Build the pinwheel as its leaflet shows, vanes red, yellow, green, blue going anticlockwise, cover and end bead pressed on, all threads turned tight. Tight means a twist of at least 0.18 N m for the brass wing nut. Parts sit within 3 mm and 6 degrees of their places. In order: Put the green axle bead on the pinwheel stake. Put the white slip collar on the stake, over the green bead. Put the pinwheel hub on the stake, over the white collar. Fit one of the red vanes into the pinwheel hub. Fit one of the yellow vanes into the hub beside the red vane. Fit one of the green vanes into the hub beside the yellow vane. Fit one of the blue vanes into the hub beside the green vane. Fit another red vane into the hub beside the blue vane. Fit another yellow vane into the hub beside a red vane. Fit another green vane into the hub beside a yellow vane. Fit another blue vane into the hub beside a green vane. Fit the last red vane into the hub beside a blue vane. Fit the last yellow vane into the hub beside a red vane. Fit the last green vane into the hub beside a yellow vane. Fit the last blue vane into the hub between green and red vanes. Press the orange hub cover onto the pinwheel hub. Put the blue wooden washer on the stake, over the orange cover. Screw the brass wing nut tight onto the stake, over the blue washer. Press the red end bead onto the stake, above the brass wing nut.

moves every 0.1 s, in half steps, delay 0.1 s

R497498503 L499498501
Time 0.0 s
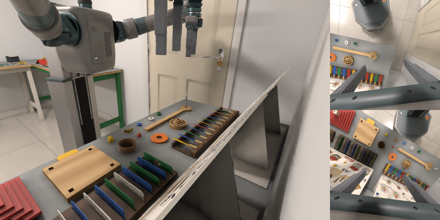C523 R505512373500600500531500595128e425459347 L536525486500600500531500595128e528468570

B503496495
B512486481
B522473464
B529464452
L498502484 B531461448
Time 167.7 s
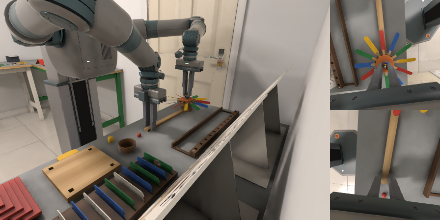C523 R488591409500600500578500438022e458486339 L531572463500600500426500567017e547487544

L497498500500648500500e501498499
L497498500500648500500
L497498500500648500500e500496494
L497498500500648500500
L497498500500648500500
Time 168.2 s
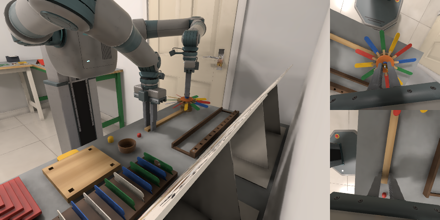C523 R488591409500600500578500438022e458486339 L531572463500600500520500598017e547487544

L499498499500648500500e501500496
L499498499500648500500
L499498499500648500500
L497498500499640499500e500500497
L497498500499602499500
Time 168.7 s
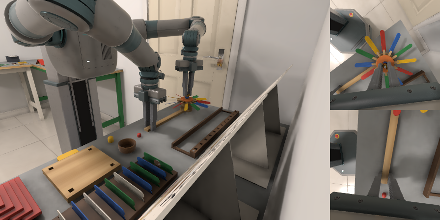C523 R488591409500600500578500438022e458486339 L531572463500600500595500532017e547487544

hold
hold
hold
L497498500500502500500
hold
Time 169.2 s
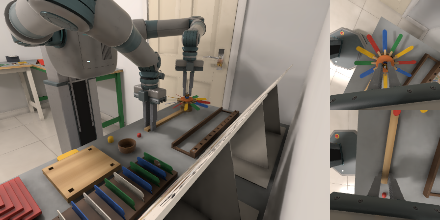C523 R488591409500600500578500438022e458486339 L531572463500600500600500498017e547486544

hold
hold
L497498500500454500525
L497498500500408500500
L499498499500372500500e501500499
L499498499500358500500
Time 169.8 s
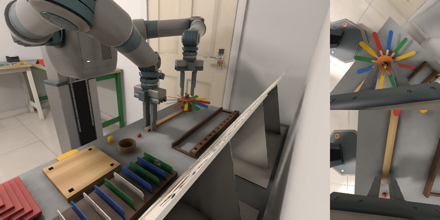C523 R488591409500600500578500438022e458486339 L531572463500600499596500527042e547487545

L499498499500354500500
L497498500501352501500e501500499
L497498500501352501500
L497498500500352500500
L497498500501352499500e501500496
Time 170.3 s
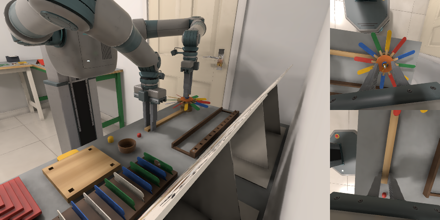C523 R488591409500600500578500438022e458485339 L531572463500600500527500596042e547486544

L497498500500352500500
L497498500500352500500
L497498500500352500500e500500497
L497498500500354500500
L499498499500354500500
